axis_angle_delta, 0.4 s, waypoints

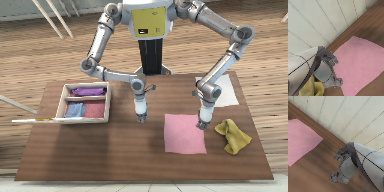R 692 -58 126, -1 0 -100, 100 -2 -1, 54, tips 13 16 134, 25 86 135, 7 86 135, -11 86 132. L 738 284 92, -1 0 -100, -98 19 1, 53, tips 13 -16 134, 25 -85 135, 7 -85 136, -11 -86 131. Base. Camera 993 12 999, -44 -7 -89, 1 100 -9

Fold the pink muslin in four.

right position: 7.3 12.5 -3.9; rotation: 0.17 -0.14 -0.98 1.4; thumb: 0.0 0.0 0.0; index: 0.0 0.0 0.0; middle: 0.0 -0.1 0.0; ring: 0.0 0.0 0.0
left position: 4.8 1.3 -1.9; rotation: 0.02 0.03 1.00 7.0; gripper: 5.3; thumb: 0.0 0.0 0.0; index: 0.0 0.0 0.0; middle: 0.0 0.0 0.0; ring: 0.0 0.0 0.0
base: 0.0 0.0 0.0
